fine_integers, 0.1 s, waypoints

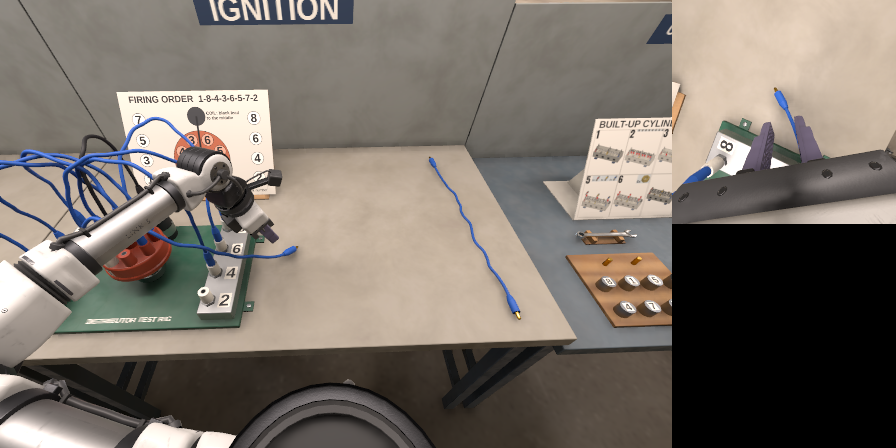R 701 135 128, 22 -27 -94, -81 -59 -1, 28. Base. Head -2 47. Camera 250 -2 634, 68 -2 -73, -3 -100 0
70062,13498,12781,26317,-13388,4828,2801,0,0,0,-291,8208

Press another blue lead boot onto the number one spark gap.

72026,12241,9181,27094,-11598,5187,2801,19,19,-1,-416,8169
